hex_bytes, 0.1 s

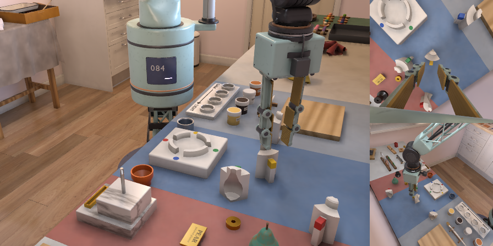R 218 423 749, 1 100 0, 95 -1 30, 44. Base. Camera 558, 0 46 89, 100 0 0

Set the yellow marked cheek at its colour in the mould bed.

800800800800800800C0B800800800
